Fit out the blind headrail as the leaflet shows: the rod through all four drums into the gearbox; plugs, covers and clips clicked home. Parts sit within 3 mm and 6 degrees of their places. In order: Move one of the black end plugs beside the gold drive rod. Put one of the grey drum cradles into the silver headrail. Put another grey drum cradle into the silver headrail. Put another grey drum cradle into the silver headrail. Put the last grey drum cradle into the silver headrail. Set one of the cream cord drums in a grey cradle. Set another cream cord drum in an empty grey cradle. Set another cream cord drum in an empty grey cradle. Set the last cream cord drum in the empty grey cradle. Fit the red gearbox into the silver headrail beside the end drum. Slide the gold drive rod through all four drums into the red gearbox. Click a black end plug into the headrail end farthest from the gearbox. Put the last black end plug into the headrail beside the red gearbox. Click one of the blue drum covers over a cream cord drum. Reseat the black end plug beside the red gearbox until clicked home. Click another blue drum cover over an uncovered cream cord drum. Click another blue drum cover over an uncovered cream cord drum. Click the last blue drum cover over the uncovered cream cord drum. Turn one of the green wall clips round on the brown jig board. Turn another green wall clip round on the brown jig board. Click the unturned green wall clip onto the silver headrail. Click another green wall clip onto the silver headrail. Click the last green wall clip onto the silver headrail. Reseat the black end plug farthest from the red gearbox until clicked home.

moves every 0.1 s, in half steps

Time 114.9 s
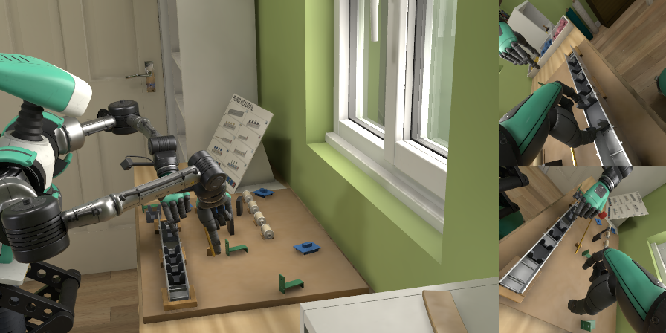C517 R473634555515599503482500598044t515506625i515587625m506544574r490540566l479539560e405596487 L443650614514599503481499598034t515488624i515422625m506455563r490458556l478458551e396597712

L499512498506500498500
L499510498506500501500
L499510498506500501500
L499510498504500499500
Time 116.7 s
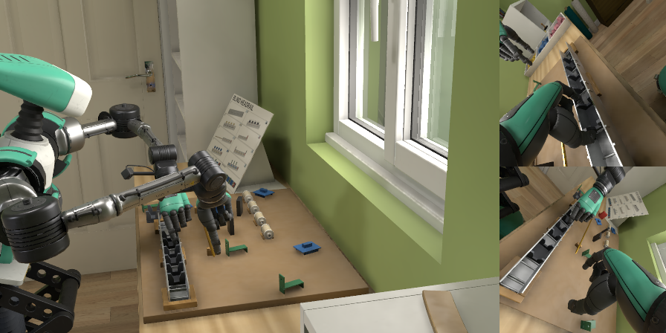C517 R474634555515599503482500598044t515506625i515587625m506544574r490540566l479539560e405596487 L443656614513599503481500598036t516489624i515420625m506455563r490458556l478458551e396600711

Lt500502500i500499500
L500494500t500502500i500498500
L500470500t500507500i500493500m500501503r500501502l500501501e498482501
L498448501t499506500i500493500m500501507r500501504l500501504e496472501
L494448512t499503500m500502507l500501503
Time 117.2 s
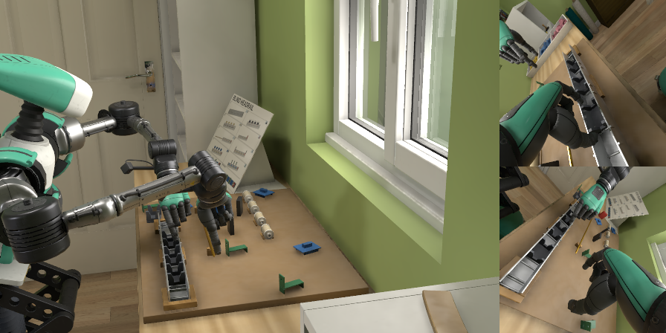C517 R474634555515599503482500598044t515506625i515587625m506544574r490540566l479539560e405596487 L443651614513599503481500598044t516495624i515414625m506456566r490459558l478459553e396597712

L490460526500502500500t499499500m500500506r500501506l501501505
L480480549500504500500m500500505
L473492569500506500500t500499500r500501505l501501504
L466500586500506500500r500500502
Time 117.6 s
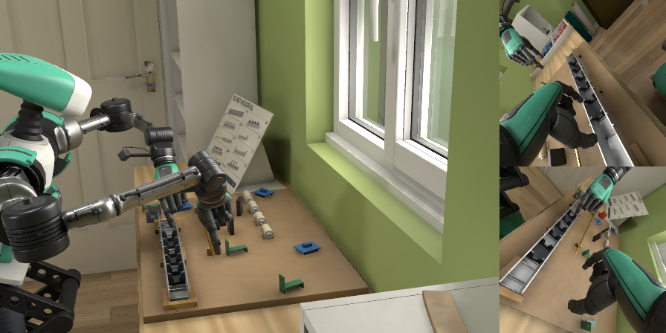C517 R474634555515599503482500598044t515506625i515587625m506544574r490540566l479539560e405595487 L440645624514599503483500599044t515494624i515413625m506457573r490460564l479461558e387597718

L460500595500506500500r500500502e409508549
L458500599500506500500l500500501
L460500601500506500500
L461502599500506500500
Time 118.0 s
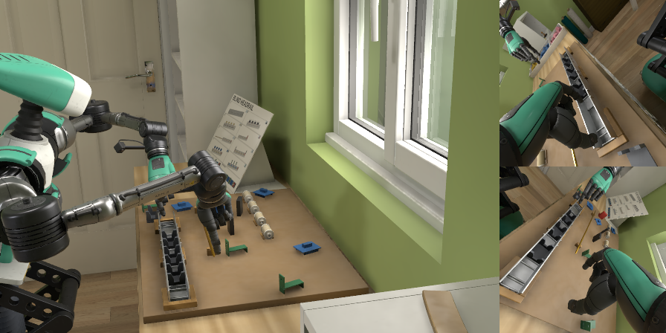C517 R473634555515599503482500598044t515506625i515587625m506544574r490540566l479539560e405595487 L432645644515599501487501599044t515494624i515413625m506457574r490460566l479461560e366599728

L462502597501508502500
L464502584501506502500
L472504568501504502500
L483514546501504502500
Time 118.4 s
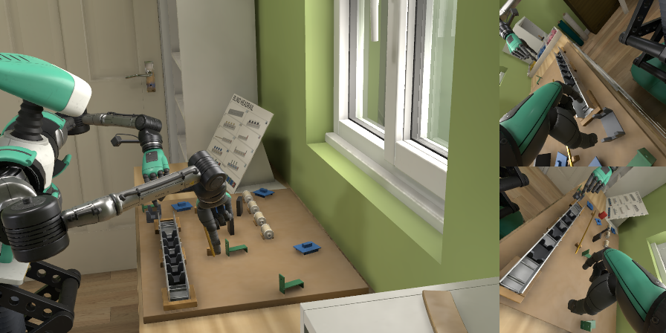C517 R473634555515599503482500598044t515506625i515587625m506544574r490540566l479539560e405595487 L425646662515599501491501600044t515494624i515413625m506457574r490460566l479461560e348601731

L493522526
L496518511
hold
hold
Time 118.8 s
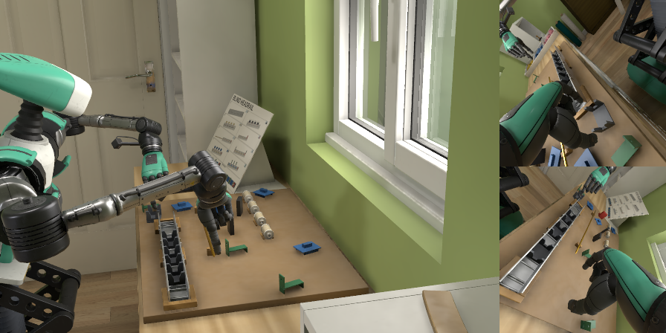C517 R474634555515599503482500598044t515506625i515587625m506544574r490540566l479539560e405595487 L423649665514599501493500600044t515494624i515413625m506457574r490460566l479461560e345602731

hold
L502516499
L503532500
L501534502
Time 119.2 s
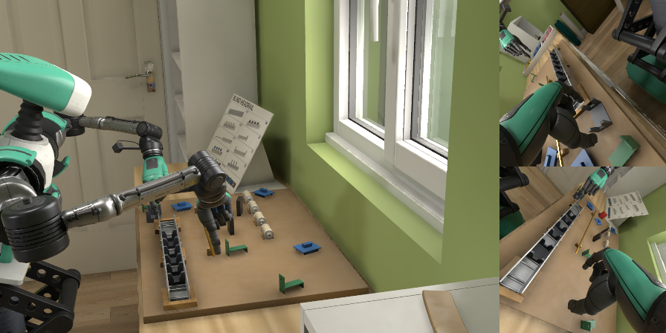C517 R474634555515599503482500598044t515506625i515587625m506544574r490540566l479539560e405595487 L424653665514599501493500600044t515494624i515413625m506457574r490460566l479461560e346602731

L500526500
L499516498
L500510500
hold
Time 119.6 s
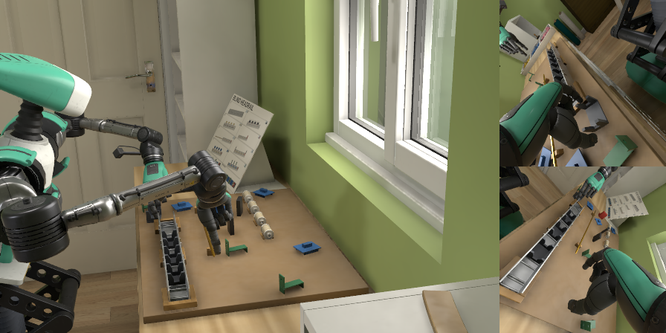C517 R474634555515599503482500598044t515506625i515587625m506544574r490540566l479539560e405595487 L424657665514599501493500600044t515494624i515413625m506457574r490460566l479461560e346603731

hold
hold
Lt500496500i500506500
hold
Lt500496500i500506500
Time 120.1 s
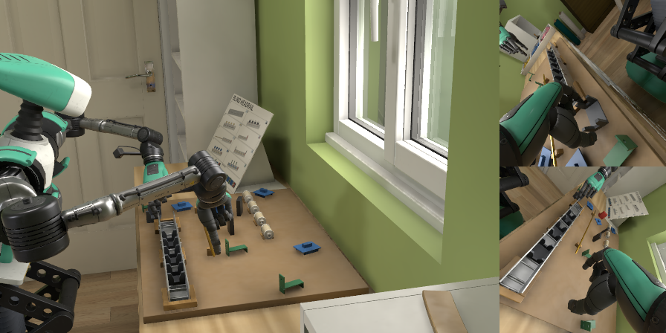C517 R474634555515599503482500598044t515506625i515587625m506544574r490540566l479539560e405595487 L424657665514599501493500600038t515491624i515418625m506457574r490460566l479461560e346603731

Lt500496500i500505500
Lt500496500i500505500
Lt500496500i500505500
Lr500500499
Lt501489499i501511499m500500498r500500497l500500498
Lt501481498i502519497m500500497l501500497
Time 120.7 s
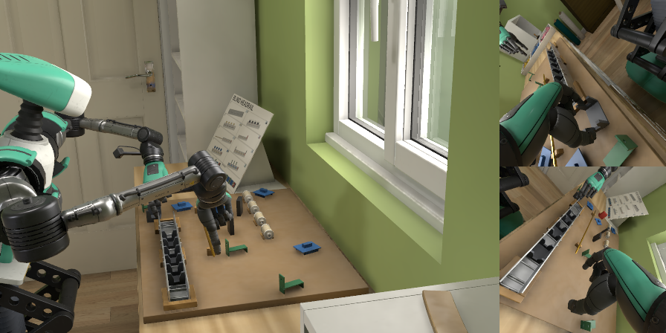C517 R474634555515599503482500598044t515506625i515587625m506544574r490540566l479539560e405595487 L424657665514599501493500600034t515488624i515421625m506457573r490460565l479461559e346603731

Lt501480497i502519496m500500497r500500497
Lt501478497i502521496m500500497r500500497l501499497
Lm500500497r500500497
Lm500500497r500500497l500500498
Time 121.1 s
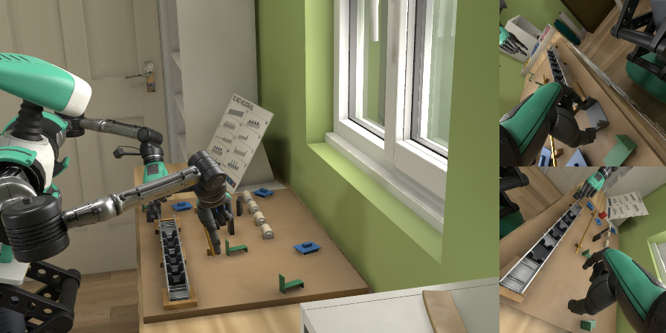C517 R474634555515599503482500598044t515506625i515587625m506544574r490540566l479539560e405595487 L424657665514599501493500600033t515488624i515423625m506457569r490460561l479460555e346603731

L499498498m500500497r500500497l500500498
L499486498
L500468500502502499500m500500497r500499497l500499498
L500454500
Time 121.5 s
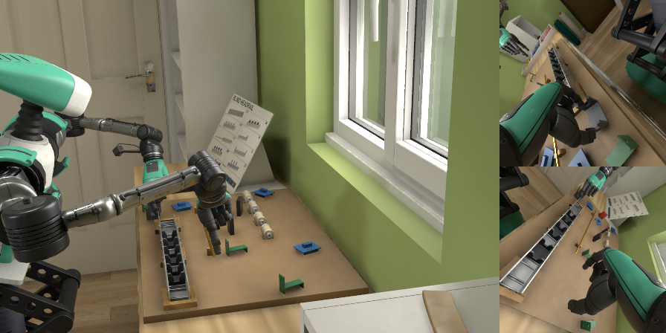C517 R474634555515599503482500598044t515506625i515587625m506544574r490540566l479539560e405595487 L424654665515599501493500600033t515488624i515423625m506456566r490460558l479460553e346603731

L499446498500500500500
L502446496m500499498r499499499l500499499
L507456487498498501500
L516472469500496503500
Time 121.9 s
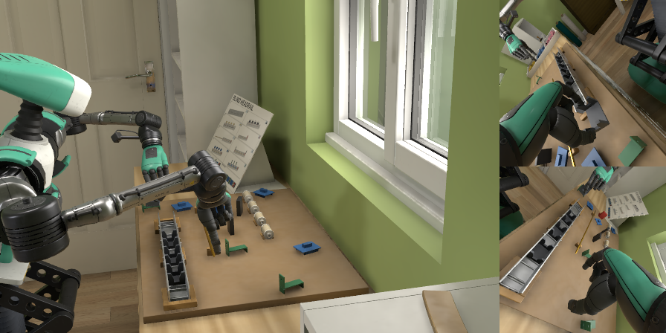C517 R473634555515599503482500598044t515506625i515587625m506544574r490540566l479539560e405595487 L424643664515599501493500600033t515488624i515423625m506456563r490458557l478459552e347601731

L529486449499492506500m500499499r500498499e559488497
L540496431499490506500
L545498421499488506500
L542500421499490506500
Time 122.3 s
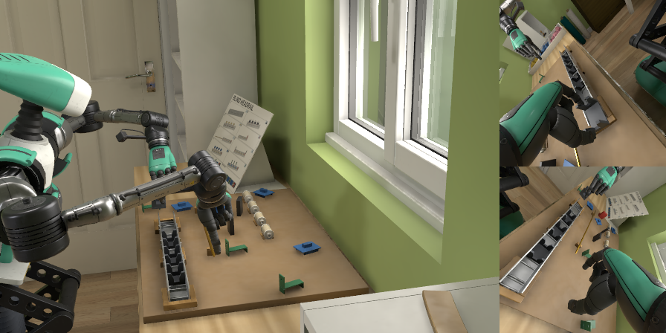C517 R474634555515599503482500598044t515506625i515587625m506544574r490540566l479539560e405595487 L432642651510599502486500599034t515488624i515423625m506455562r490457556l478458551e363599729

L536502433498490504500
L526508449498492501500e550492483
L516516469e528496491
L507518487500498500500e513500494
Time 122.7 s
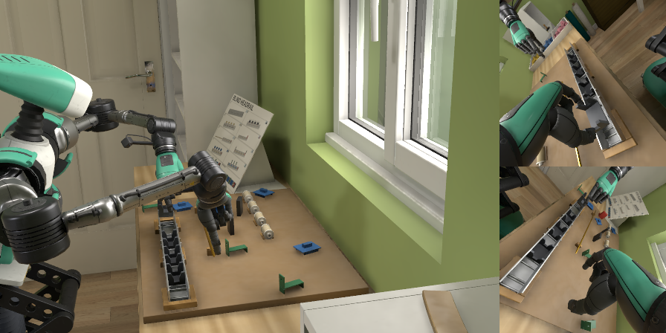C517 R474635555515599503482500598044t515506625i515587625m506544574r490540566l479539560e405596487 L438643640508600502481499598034t515488624i515423625m506455562r490457556l478458551e375598725

L502508496
hold
L500500500499500498500
L500500500
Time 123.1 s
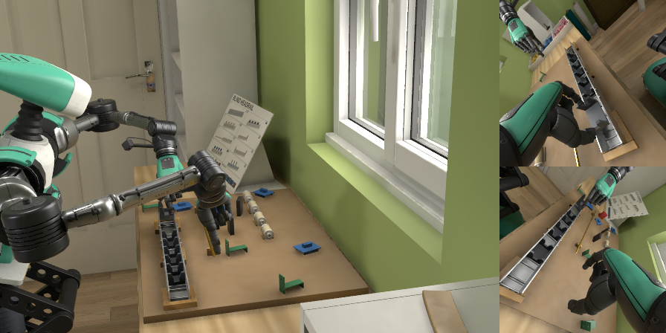C517 R473634555515599503482500598044t515506625i515587625m506544574r490540566l479539560e405595487 L438645639508600502480500598034t515488624i515423625m506455562r490457556l478458551e376598725

hold
L500500500498500501500
L502502499498502504500
L502504496499502506500
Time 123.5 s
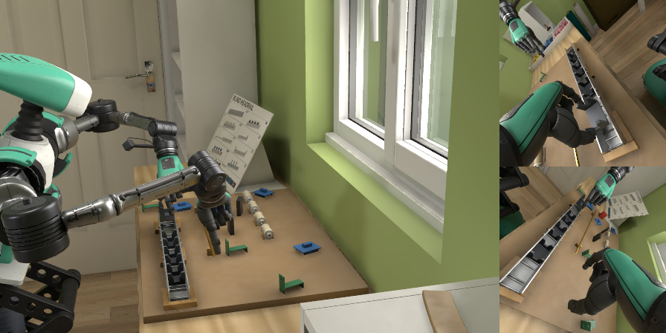C517 R473634555515599503482500598044t515506625i515587625m506544574r490540566l479539560e405595487 L438645639507600501481501598034t515488624i515423625m506455562r490457556l478458551e376598725

L500508497
L500510500
L501506502
L503504500
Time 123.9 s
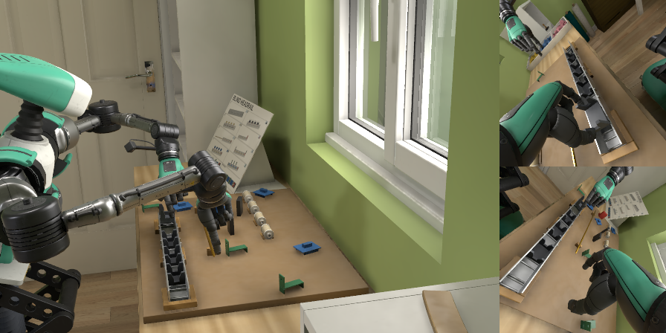C517 R474634555515599503482500598044t515506625i515587625m506544574r490540566l479539560e405595487 L438647639505600501481500598034t515488625i515423625m506455562r490457556l478458551e377599724

L503504500
L500506500
L497508500501500494500
L494510499501500489500
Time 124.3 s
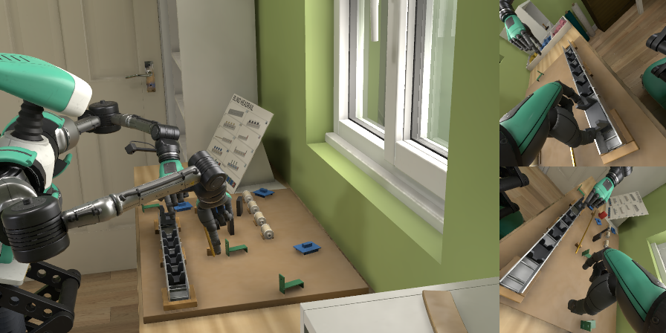C517 R474634555515599503482500598044t515506625i515587625m506544574r490540566l479539560e405595487 L439648639507600501481500598034t515488625i515423625m506455562r490457556l478458551e377599724

L494510499503500488500
L497512500503500490500
L499512498503500495500
L499512498504500499500
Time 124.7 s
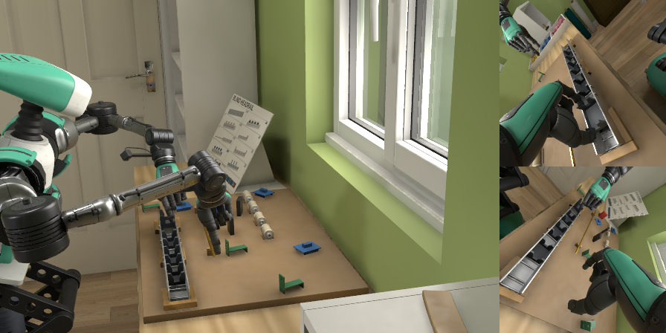C517 R473634555515599503482500598044t515506625i515587625m506544574r490540566l479539560e405595487 L438651639513599503481500598034t515488625i515423625m506455562r490457556l478458551e375600725

L499510498506500501500
L499510498507500499500
L499510498
L499510498
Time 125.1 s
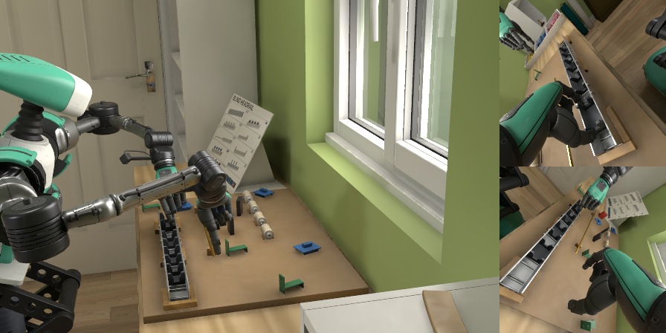C517 R474634555515599503482500598044t515506625i515587625m506544574r490540566l479539560e405595487 L438653638514599507481496598034t515488625i515423625m506455562r490457556l478458551e377600725

L499510498
L499506498
L499504498
L500504500497500502500
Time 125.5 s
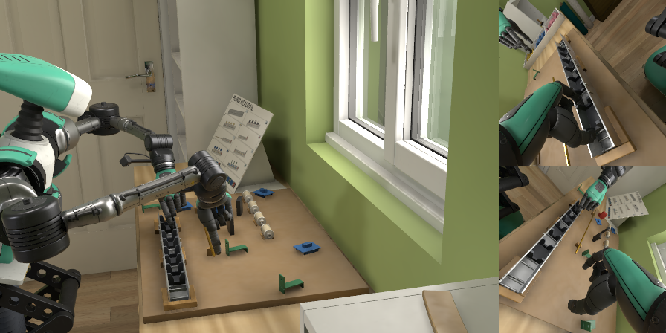C517 R474634555515599503482500598044t515506625i515587625m506544574r490540566l479539560e405595487 L438655638514599507481496598034t515488625i515423625m506455562r490457556l478458551e377601724

L500506503494500502500
L501506504491500502500
L501506504
L500502503496500501500
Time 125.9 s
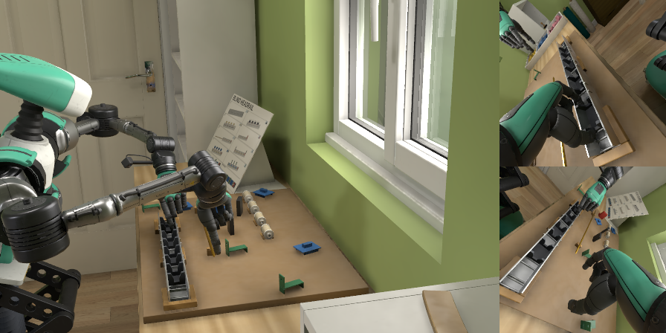C517 R474634555515599503482500598044t515506625i515587625m506544574r490540566l479539560e405595487 L438656639512599502481500598034t515488625i515422625m506455562r490457556l478458551e375602725

hold
L500502500500500500500
hold
hold
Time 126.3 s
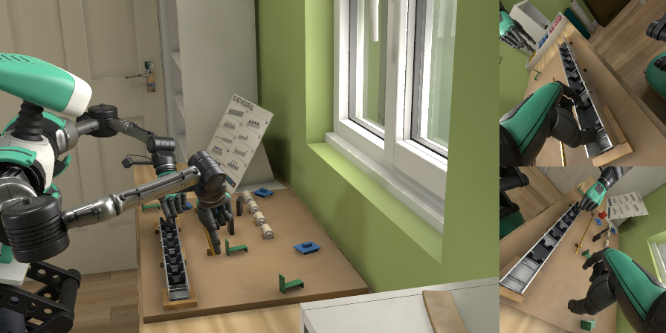C517 R473634555515599503482500598044t515506625i515587625m506544574r490540566l479539560e405595487 L438656639512599502481500598034t514487624i515422625m506455562r490457556l478458551e375602725

L498500501t500487498i502513498
Lt500498500i500502500
L500500500t500501500i500499500
Lt500502500i500499500
Lt500502500i500499500
L500494500t500502500i500498500
L500470500t500506500i500492500m500501503r500502502l500501502
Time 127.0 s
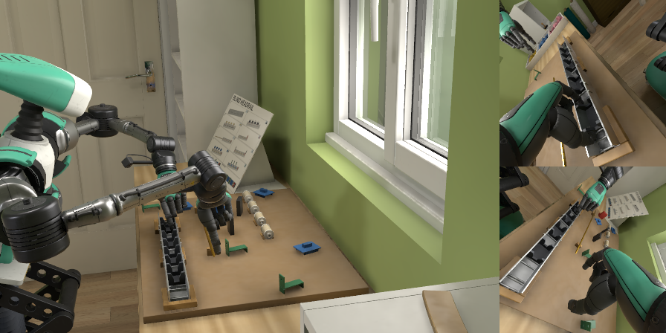C517 R474634555515599503482500598044t515506625i515587625m506544574r490540566l479539560e405595487 L438655639512599502481500598039t514491624i514419625m506455562r490457556l478458551e375602725

L500446500t500504500i500493500m500502507r500503504l501503503e498478501
L510440503t501502500m500502508r500502507l501502505e505474496
L525450506m500501507
L557466511m500500505r500501503l500500502
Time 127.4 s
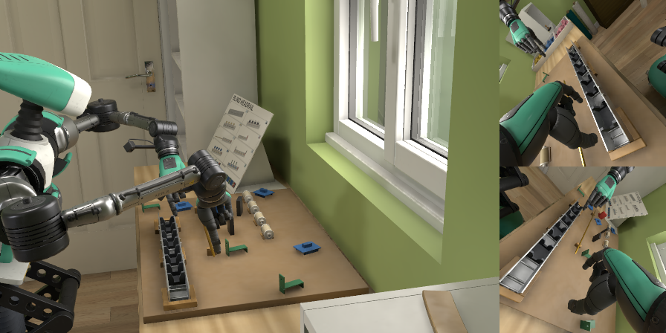C517 R473634555515599503482500598044t515506625i515587625m506544574r490540566l479539560e405595487 L442644639512599502481501598044t515494624i514412625m506457572r490459563l479461557e376598725

L586486519502500499500i501500500r500500502l500500502
L610496523r500500502
L622500526500498497500r500500502e567502460
L626500528m500500501r500500502l500500502e571500451
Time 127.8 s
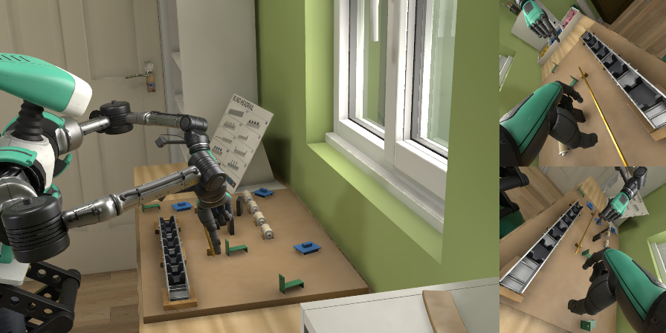C517 R474634555515599503482500598044t515506625i515587625m506544574r490540566l479539560e405595487 L465643644512599502481500598044t515494624i515413625m506457574r490460565l478461558e388599718

L626498528e571502444
L626500528502500496500e572504433
L621504527e570506424
L601516522502498496500l501500500e560512427
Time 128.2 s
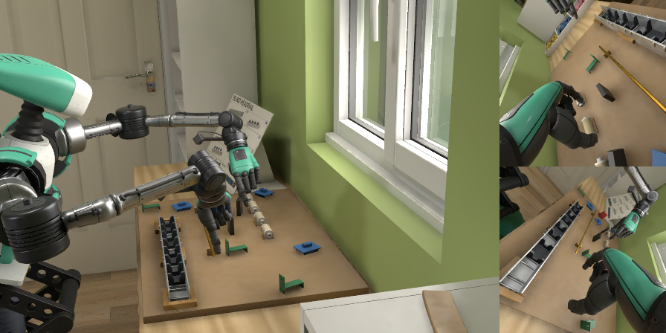C517 R474634555515599503482500598044t515506625i515587625m506544574r490540566l479539560e405596487 L491643649513599502481501598044t515494624i515413625m506457574r490460566l478461560e403599704

L576532516502498496500e546518436
L546542510e526518459
L519538505
L505526503
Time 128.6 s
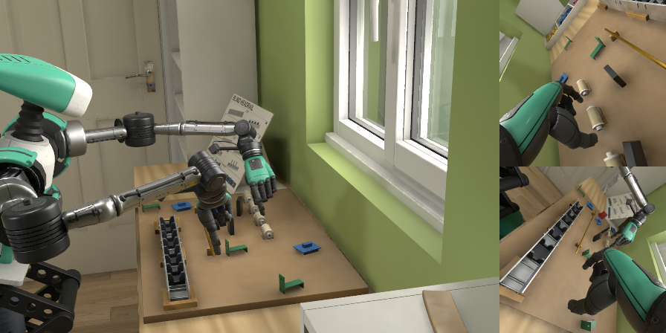C517 R474634555515599503482500598044t515506625i515587625m506544574r490540566l479539560e405596487 L499651651514599502480500598044t515494624i515413625m506457574r490460566l479461560e410603694

hold
hold
hold
L499504498
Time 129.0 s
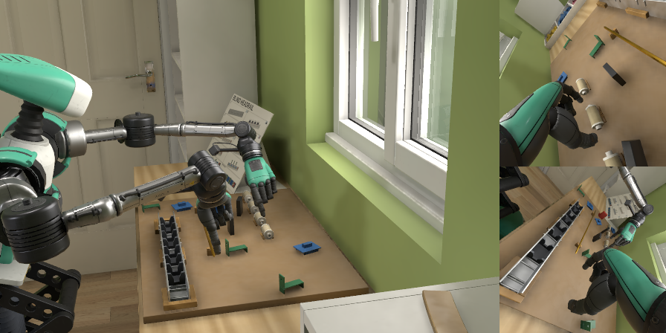C517 R474634555515599503482500598044t515506625i515587625m506544574r490540566l479539560e405596487 L499652651515599503480500598044t515494624i515413625m506457574r490460566l479461560e410604694

L498508497
L498516497
L497520500
L498522501
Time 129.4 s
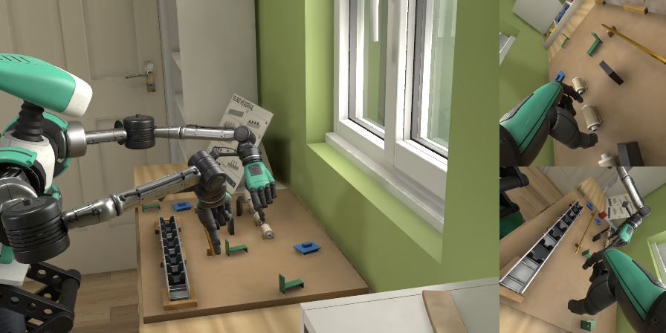C517 R474634555515599503482500598044t515506625i515587625m506544574r490540566l479539560e405596487 L499655651515599503480500598044t515494624i515413625m506457574r490460566l479461560e410605694

L500522500
L499518498
L500510500
hold
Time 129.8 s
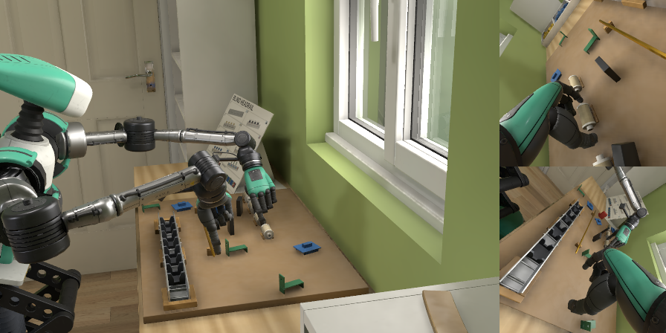C517 R474634555515599503482500598044t515506625i515587625m506544574r490540566l479539560e405596487 L499659651515599503480500598044t515494624i515413625m506457574r490460566l479461560e410607694

L500500500
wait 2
Lt500496500i500506500
hold
Lt500496500i500505500
Lt500496500i500505500
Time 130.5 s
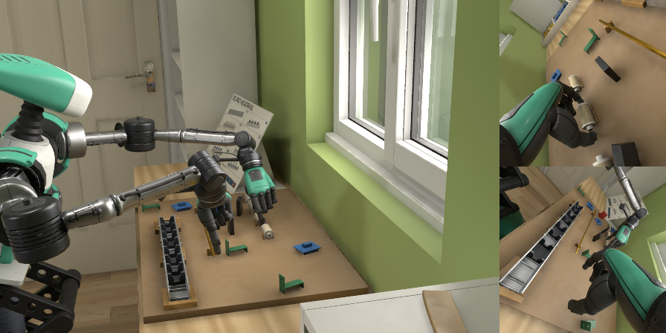C517 R474634555515599503482500598044t515506625i515587625m506544574r490540566l479539560e405596487 L499659650515599503480500598038t515490624i515418625m506457574r490460566l479461560e410607694

Lt500496500i500505500
Lt500496500i500505500
Lt500499500i500502500
Lt500495500i500506500m500500498r500500499l500500499
Lt501490499i501510499m500500497r500500497l500500497
